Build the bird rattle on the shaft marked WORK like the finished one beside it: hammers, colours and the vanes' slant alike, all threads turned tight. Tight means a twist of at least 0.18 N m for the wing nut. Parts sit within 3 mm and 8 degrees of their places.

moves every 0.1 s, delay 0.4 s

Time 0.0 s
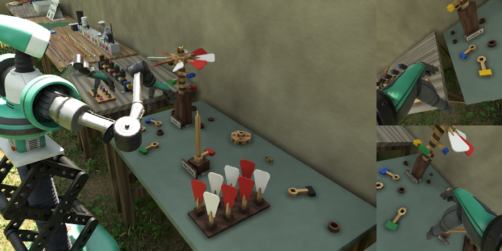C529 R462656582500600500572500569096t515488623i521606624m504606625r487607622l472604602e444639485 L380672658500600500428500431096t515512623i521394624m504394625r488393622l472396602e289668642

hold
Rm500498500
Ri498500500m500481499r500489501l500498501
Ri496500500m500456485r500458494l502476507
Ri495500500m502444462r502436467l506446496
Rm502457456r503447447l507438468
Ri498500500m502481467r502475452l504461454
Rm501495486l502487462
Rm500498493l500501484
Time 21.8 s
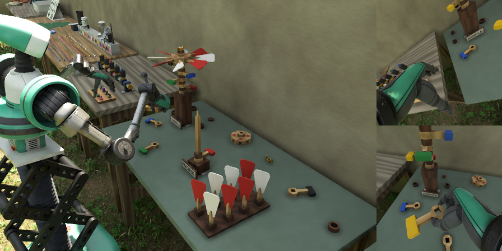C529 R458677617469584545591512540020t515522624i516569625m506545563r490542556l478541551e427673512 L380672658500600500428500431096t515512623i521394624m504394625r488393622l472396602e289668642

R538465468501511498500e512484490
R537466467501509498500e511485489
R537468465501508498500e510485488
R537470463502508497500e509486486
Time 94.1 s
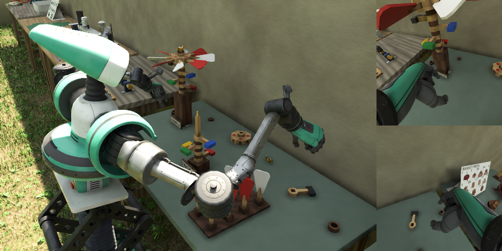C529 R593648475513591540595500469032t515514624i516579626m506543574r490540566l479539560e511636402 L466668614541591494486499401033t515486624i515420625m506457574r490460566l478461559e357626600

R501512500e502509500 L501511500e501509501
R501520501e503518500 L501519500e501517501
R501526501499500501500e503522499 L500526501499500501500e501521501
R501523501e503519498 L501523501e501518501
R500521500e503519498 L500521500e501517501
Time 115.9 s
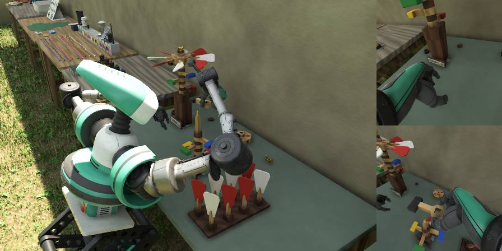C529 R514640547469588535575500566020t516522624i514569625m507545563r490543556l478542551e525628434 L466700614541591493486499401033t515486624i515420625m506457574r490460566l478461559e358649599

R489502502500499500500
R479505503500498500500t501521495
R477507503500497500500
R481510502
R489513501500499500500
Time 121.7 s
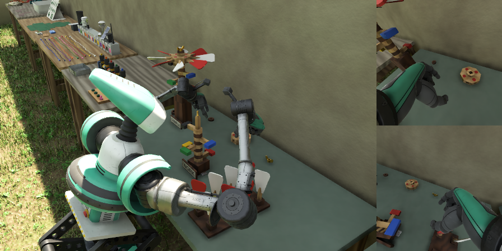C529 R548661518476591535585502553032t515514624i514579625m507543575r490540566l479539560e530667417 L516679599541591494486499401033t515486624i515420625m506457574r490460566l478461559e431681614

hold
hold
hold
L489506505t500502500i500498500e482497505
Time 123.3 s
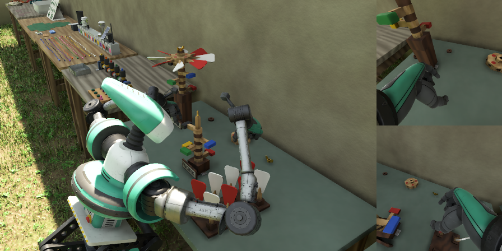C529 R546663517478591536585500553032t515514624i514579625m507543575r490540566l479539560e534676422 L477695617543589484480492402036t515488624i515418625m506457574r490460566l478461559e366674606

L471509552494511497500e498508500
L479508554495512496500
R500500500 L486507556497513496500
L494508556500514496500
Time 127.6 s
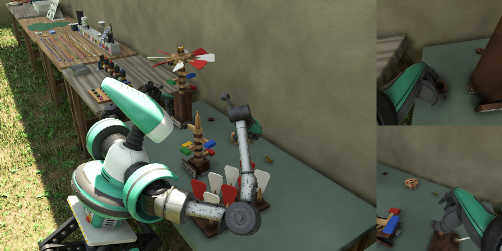C529 R546663517478591536585500553032t515514624i514579625m507543575r490540566l479539560e534676422 L472720692535587465428501431019t515478624i515430625m506457571r490460563l479461557e400685619

L499498499
L496489497m500500497r500499497l500499498
L491478493t501491498i501509498m500500497l500499498
L480469485t501494499i501505499m500499498
L471464477500501499500t501496499i501504499m500499500r499498500l500499500
L467462471499502499500t501495499i501505499m500499502r499499501l500500501
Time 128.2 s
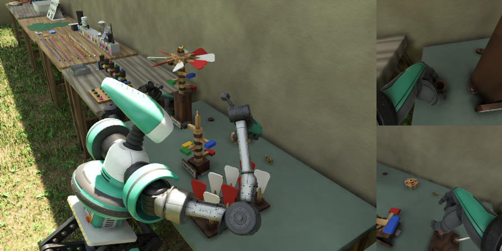C529 R546663517478591536585500553032t515514624i514579625m507543575r490540566l479539560e534676422 L472719692535587465428500431019t515478624i515431625m506457566r490460559l479460553e399685619

L469463466499502499500t500494499i501507499
L473465462499502499500t500492499m500500501
L476465458499503499500t500491499i501509499m500500499r500499499l500500499
L480466454499504498500t501490498i501510498m500500498r500499498e465492475
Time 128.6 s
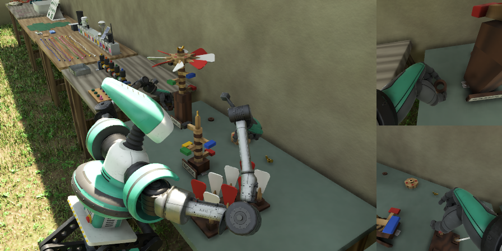C529 R546663517478591536585500553032t515514624i514579625m507543575r490540566l479539560e534676422 L464708686535587465428501431020t515478624i515430625m506456564r490459557l478459552e387682616

L484468452499504498500t501489498i501511497l500499499
L489471450498504498500m500500498
L493472448498505498500
L498473447498506498500
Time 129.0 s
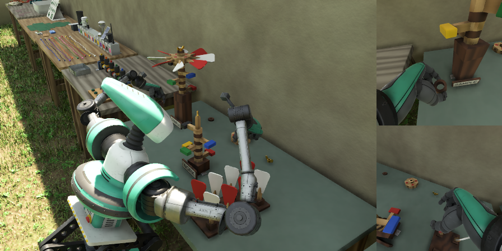C529 R546663517478591536585500553032t515514624i514579625m507543575r490540566l479539560e534676422 L452693671535586464426502433020t515478624i515430625m506455565r490458558l478459553e369676608

L502474446499507497500
L506476446498508498500e490503489
L509477446498509498500e495505495
L514478447498510498500
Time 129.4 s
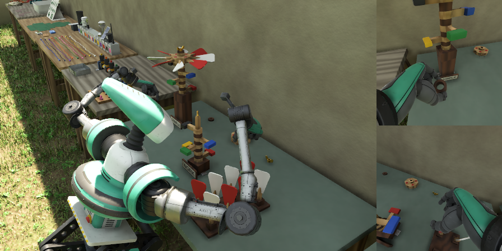C529 R546663517478591536585500553032t515514624i514579625m507543575r490540566l479539560e534676422 L446680650535585461422503437019t515477624i515431625m506455563r490457556l478458551e357673598

L518480447498510499500
L522480448498511499500
L524481449499512499500
L528481451499512500500
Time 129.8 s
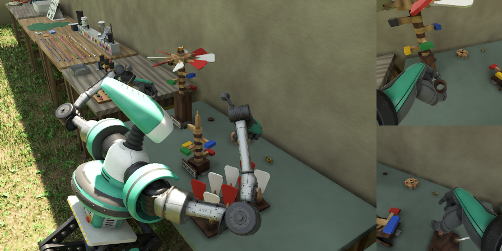C529 R546663517478591536585500553032t515514624i514579625m507543575r490540566l479539560e534676421 L448670626533583456416505446019t515477624i515431625m506455563r490457556l478458551e352674593

L531482453499513501500
L535482455500513501500
L538482457500512501500
L541482459501512501500
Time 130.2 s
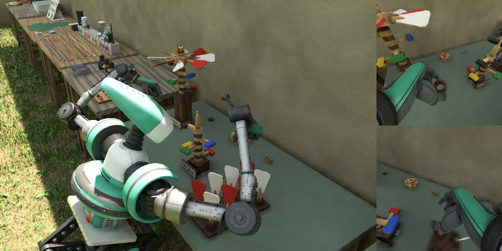C529 R546663517478591536585500553032t515514624i514579625m507543575r490540566l479539560e534676421 L456662604527582450409505459019t515477624i515431625m506455563r490457556l478458551e355674597

L543482461501512501500e577493526
L546482465502511501500t501491498i501508498l501500499
L547481468503510501500t501490498i501510498
L549482471503508501500t501489498
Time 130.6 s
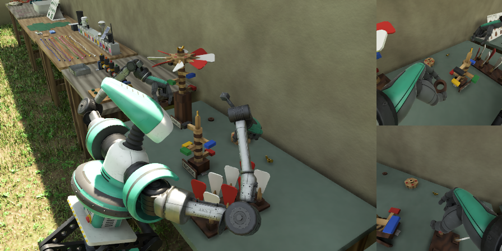C529 R546663517478591536585500553032t515514624i514579625m507543575r490540566l479539560e534676421 L469655584515583446403503477019t515477624i515431625m506455563r490457556l478458551e377674612

L548483475503507500500
L539486481502505499500
L527490488501503499500
L514495495
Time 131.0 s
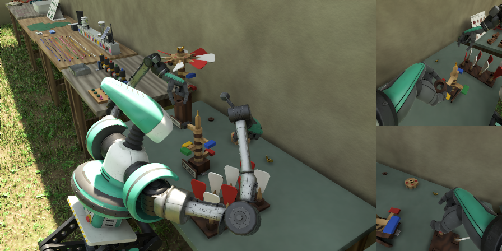C529 R546663517478591536585500553032t515514624i514579625m507543575r490540566l479539560e533676421 L487647568504585447400501493019t516477624i515431625m506455563r490457556l478458551e411670619

Lt500491498i501509498
L500500500500500500500t500495499i501506499l500500501
Lt500496499i501505499m500500502r500500501l500501502
Lm500500503r500501502
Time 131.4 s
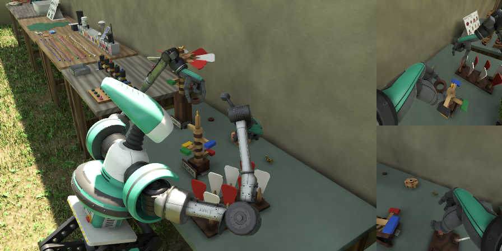C529 R546663517478591536585500553032t515514624i514579625m507543575r490540566l479539560e533676421 L504641559499587450400500502019t516477624i515430625m506455563r490457556l478458551e431663614

L499500498r500501502l501501502
L499501490i501504499m500500502e498497500
L498504481
L498507476
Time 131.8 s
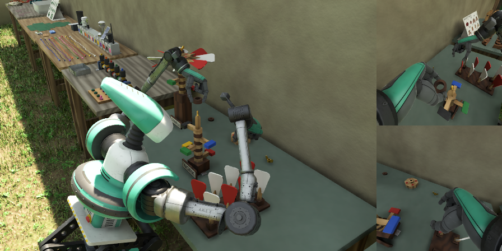C529 R546663517478591536585500553032t515514624i514579625m507543575r490540566l479539560e533676421 L505641559499587450400500502020t515478624i515430625m506455563r490457556l478458551e432663613

L499510477
L499517486
L499523495
L499526500
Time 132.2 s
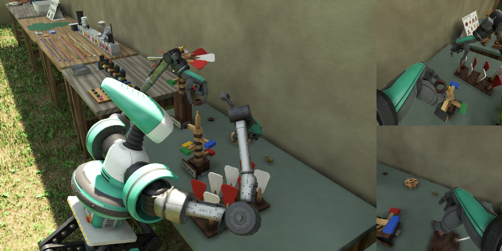C529 R546664517478591536585500553032t515514624i514579625m507543575r490540566l479539560e534676422 L504642554499587450400500502020t515478624i515430625m506456566r490458558l478459553e432662613

L499525500
L500522500
L500520500
L499520500
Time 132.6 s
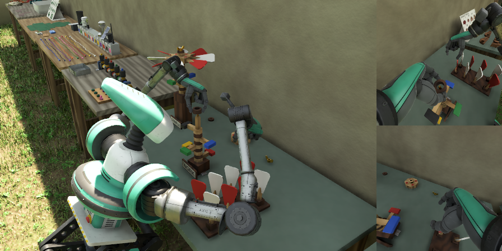C529 R546663517478591536585500553032t515514624i514579625m507543575r490540566l479539560e534676422 L504649549499587450400500502020t515478624i515430625m506456566r490458558l478459553e432665614

L499519500
L500518500e491507503
L500516500
L499509500
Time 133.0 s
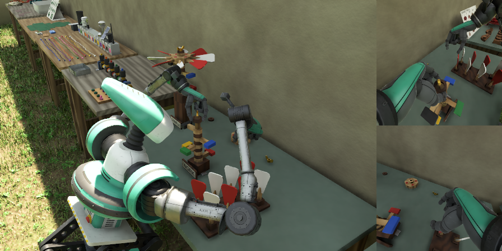C529 R546663517478591536585500553032t515514624i514579625m507543575r490540566l479539560e534676422 L504659549499587450400500502020t515478624i515430625m506456566r490458558l478459553e428671616

hold
hold
hold
Lt500498500i500502500
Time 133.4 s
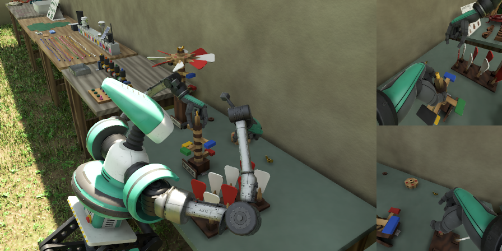C529 R546663517478591536585500553032t515514624i514579625m507543575r490540566l479539560e534676422 L504667549499587450400500501020t515478624i515430625m506456566r490458558l478459553e425674617

L500499501t500501500i500501500
Li500499500
L500498503t500502500i500498500
L499493512t500502500i500497500
L499486523500500499500t500503500i500497500
L498480529501499498500t500506500i500494500m500501503r500500502l500500502
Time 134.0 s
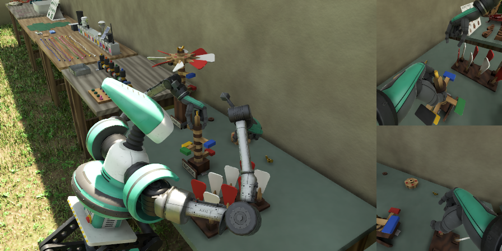C529 R546663517478591536585500553032t515514624i514579625m507543575r490540566l479539560e534676422 L504667549499587450400500502020t515478624i515430625m506456566r490458558l478459553e425674617

L496475529503496497500t500503500i500497500m500501505r500502503
L498467529507490494500t500507500i500493500m500500506r500503504
L504460528511484490500m500500505r500502504l500500502
L522464524513481489500r500500502e507476495
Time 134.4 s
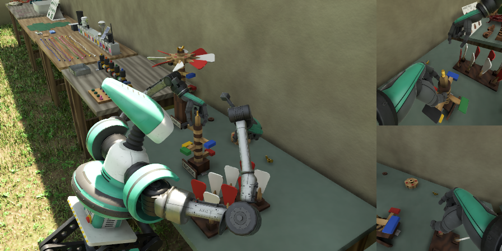C529 R546663517478591536585500553032t515514624i514579625m507543575r490540566l479539560e534676422 L504664556500587450400501501025t515481624i515426625m506456566r490458559l478459553e423674618

L540475519512481490500r500500502e520475491
L553488514509482493500m500500501r500500502l500500502
L557497511507484495500r500500502
L558505510505487498500
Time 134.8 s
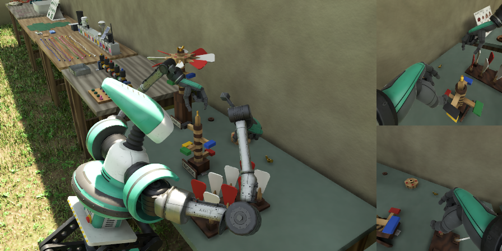C529 R546663517478591536585500553032t515514624i514579625m507543575r490540566l479539560e534676422 L505651567514590459401510489034t515487624i515420625m506456572r490461563l478459555e421669617

L558510510504489500500i500499500r500499501
L557516512503490501500l501501501e535492481
L555521513502491503500
L552527516501492504500
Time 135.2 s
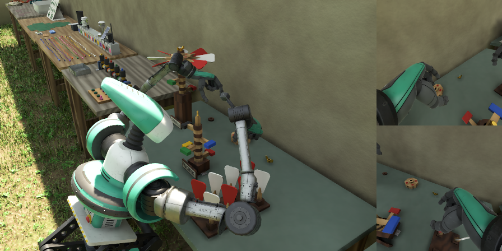C529 R546664517478591536585500553032t515514624i514579625m507543575r490540566l479539560e534676421 L529645575533592479410524464036t515489624i515418625m506456574r490461565l478459558e436659611

L548533518500494505500l500501501
L540539522500495506500
L531543526500496507500
L519547530500497507500
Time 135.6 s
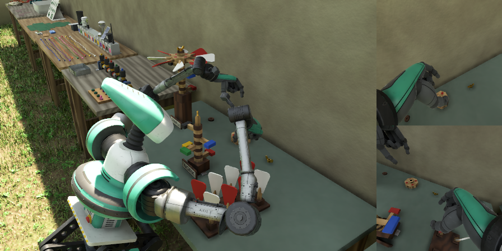C529 R546664517478591536585500553032t515514624i514579625m507543575r490540566l479539560e534676422 L550650579532594485414522454037t515489624i515418625m506456574r490460566l478460559e447657604

L508550532499498507500e504516501
L496549533499498506500
L487546534499498505500
L480544532499499504500
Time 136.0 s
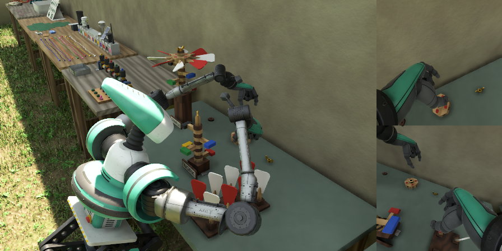C529 R546663517478591536585500553032t515514624i514579625m507543575r490540566l479539560e534676422 L568668590522597487416512447037t515489624i515418625m506456574r490460566l478461560e461662594

L477540531499500504500
L480531525500500503500
L485522517500500502500
L492511508
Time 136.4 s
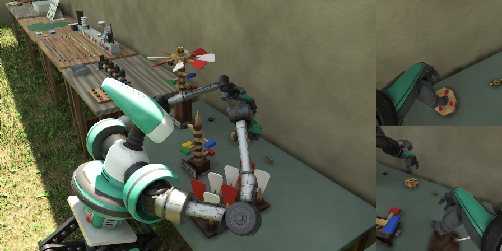C529 R546663517478591536585500553032t515514624i514579625m507543575r490540566l479539560e534676422 L567687603514598487417505445037t515489624i515418625m506456574r490460566l478461560e458668598

L497503502
hold
hold
L505506494
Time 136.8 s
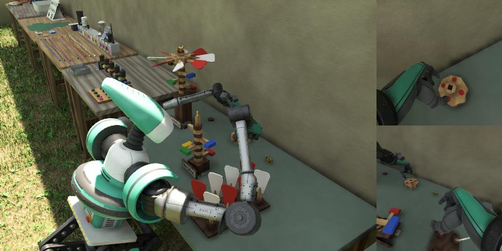C529 R546663517478591536585500553032t515514624i514579625m507543575r490540566l479539560e534676422 L559701614510599486417501445037t515489624i515418625m506456574r490460566l478461560e451676606

L509514489e506502496
L510519489
L507518492
L503518496
L501515499
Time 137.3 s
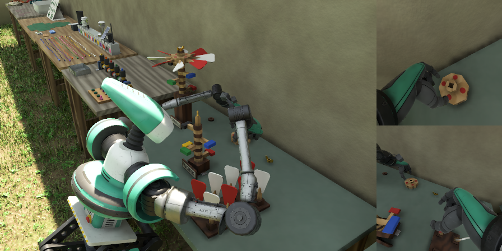C529 R546663517478591536585500553032t515514624i514579625m507543575r490540566l479539560e534676422 L559703613510599486417501445037t515489624i515418625m506456574r490460566l478461560e452677605

L499509500
hold
hold
Lt500497500i500503500
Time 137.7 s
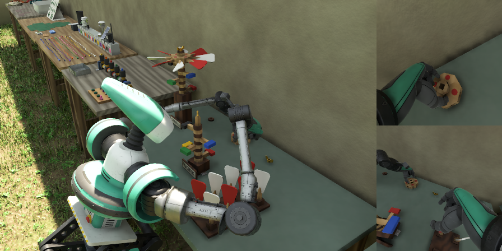C529 R546663517478591536585500553032t515514624i514579625m507543575r490540566l479539560e534676422 L562712610510599486417500445037t515489624i515418625m506456574r490460566l478461560e452680605

Lt500495500i500505500
hold
Lt500496500i500505500
Lt500497500i500505500
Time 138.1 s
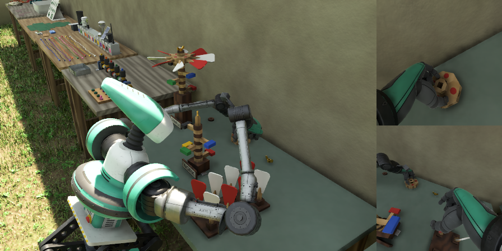C529 R546663517478591536585500553032t515514624i514579625m507543575r490540566l479539560e534676422 L562713610510599486417501445037t515489624i515418625m506456574r490460566l478461560e452681605

Lt500497500
Lt500497500i500504500
Lt500497500i500504500
Lt500496500i500499500
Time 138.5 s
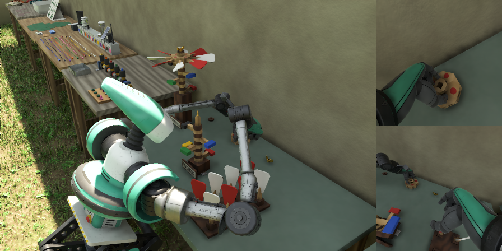C529 R546663517478591536585500553032t515514624i514579625m507543575r490540566l479539560e534676422 L562713610510599486417501445029t515484624i515423625m506456574r490460566l478461560e452681605

hold
Lt500496500
Li500505500
Lt501487497i502516497m500500498r500500498l501499498
Lt502477494i503526493m500500497r500500497
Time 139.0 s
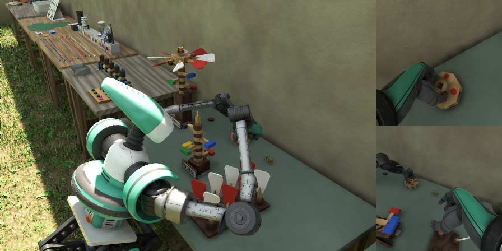C529 R546663517478591536585500553032t515514624i514579625m507543575r490540566l479539560e534676422 L562713610510599486417501445023t515480624i515428625m506456574r490460566l478461560e452681605

Lt502474492i503526492m500500497l501499497
Lt502472491i503527491m500500497r500500497
Lm500500497r500500497l500500498
Lm500500497l500500498
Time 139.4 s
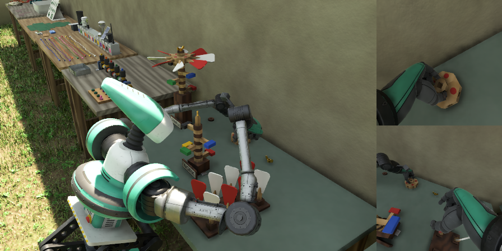C529 R546663517478591536585500553032t515514624i514579625m507543575r490540566l479539560e534676422 L562713610510599486417501445019t516477624i516429625m506456573r490460565l479461559e452681605

Lm500500497r500500497l500500498
hold
Lm500500497r500499497l500499498
L500499500
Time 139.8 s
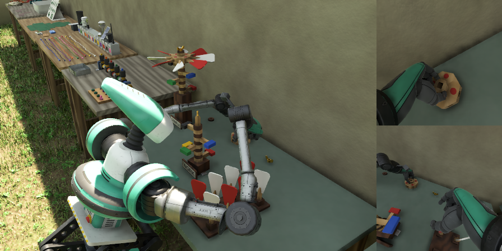C529 R546663517478591536585500553032t515514624i514579625m507543575r490540566l479539560e534676422 L562713610510599486417501445018t515476624i515429625m507456570r490460562l479460556e452681605

Lm500500497r500499498l500499498
hold
Lm500499498r500499498l500499498
hold
hold
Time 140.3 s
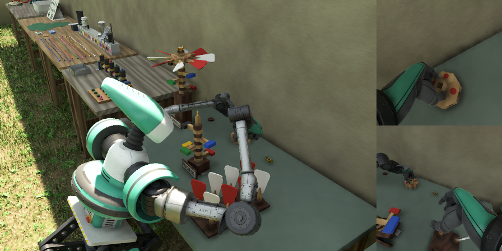C529 R546663517478591536585500553032t515514624i514579625m507543575r490540566l479539560e534676422 L562713610510599486417500445018t515476624i515429625m507456565r490459558l478459553e452681605

L495487496r499498499
L489475492500499500500
L479464485501498499500
L470460478501498499500e478484512
L467455475501499499500e478481511
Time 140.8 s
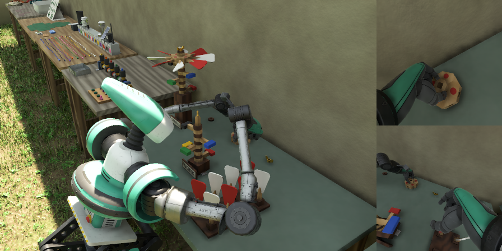C529 R546664517478591536585500553032t515514624i514579625m507543575r490540566l479539560e534676422 L561712609510599486417500445019t515476624i515429625m507455563r490458556l478458551e452680605

L468452475501499499500e483480507
L470451476e487481504
L472448478500501500500e490477501
L473447479500503500500
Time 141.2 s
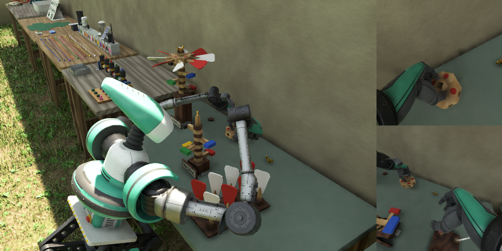C529 R546663517478591536585500553032t515514624i514579625m507543575r490540566l479539560e534676422 L552698603512599488418503443019t515476624i515429625m507455563r490457556l478458551e446676609

L474445480500504500500
L474445481500506500500
L475445482500508501500
L475445482500510501500e498475492
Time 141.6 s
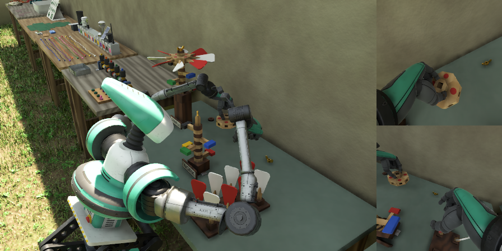C529 R546663517478591536585500553032t515514624i514579625m507543575r490540566l479539560e534676422 L538674592513598489417505444019t515476624i515429625m507455563r489457556l478458551e439665611

L475445482500513501500e498475491
L473446480499518502500e500478490
L472452478499522502500e502481490
L470467472499526502500e500488494
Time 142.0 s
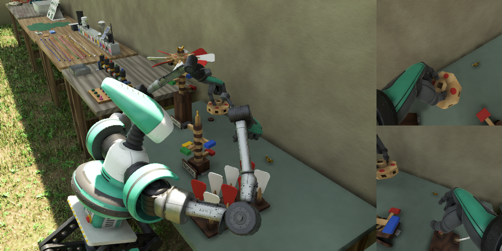C529 R546663517478591536585500553032t515514624i514579625m507543575r490540566l479539560e534676422 L528654586512599488413505451019t515476624i515429625m507455563r489457556l478458551e438659610

L468484467499527502500
L475501470499521502500
L484510478499513501500
L492509488499506501500
